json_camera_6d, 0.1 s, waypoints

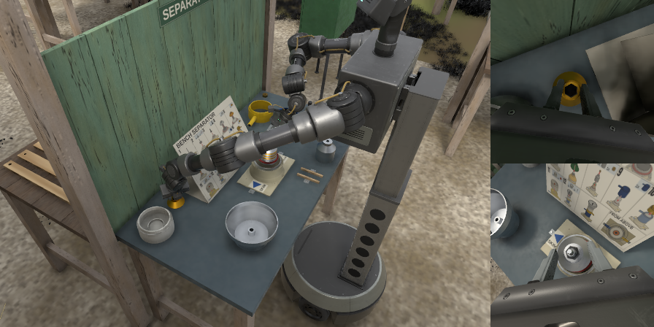R 103 -97 1572, -54 74 40, -38 -64 66, 56. L -300 137 1539, -18 40 90, 91 -29 30, 31. Base. Camera 1194, 0 -73 -69
{"right": {"position": [0.103, -0.097, 1.572], "rotation": [-0.752, -0.200, -0.629, -0.385, -0.641, 0.664], "gripper": 0.056}, "left": {"position": [-0.300, 0.137, 1.539], "rotation": [-0.379, -0.873, 0.308, 0.908, -0.287, 0.305], "gripper": 0.031}, "base": [0.000, 0.000, 0.000]}

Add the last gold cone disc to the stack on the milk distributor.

{"right": {"position": [0.112, -0.110, 1.567], "rotation": [-0.752, -0.197, -0.630, -0.394, -0.631, 0.668], "gripper": 0.056}, "left": {"position": [-0.300, 0.125, 1.527], "rotation": [-0.379, -0.873, 0.306, 0.908, -0.287, 0.306], "gripper": 0.000}, "base": [0.000, 0.000, -0.001]}
